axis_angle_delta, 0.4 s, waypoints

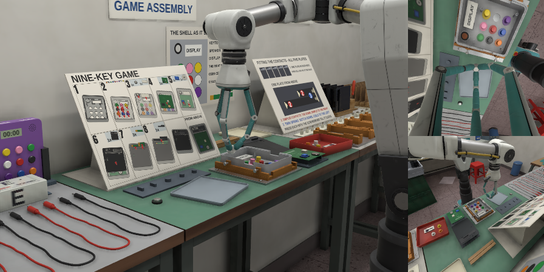R 453 -10 869, 0 1 -100, -97 24 0, 9, tips 0 -10 199, 9 6 199, -9 5 199. Camera -253 887 1151, 65 -73 -22, -75 -67 1

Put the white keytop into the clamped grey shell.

position: -1.6 -10.6 -0.4; rotation: -0.73 0.68 0.10 0.4; gripper: 0.0; thumb: 0.0 0.6 -0.2; index: -0.7 -0.5 -0.3; middle: 0.8 -0.4 -0.3
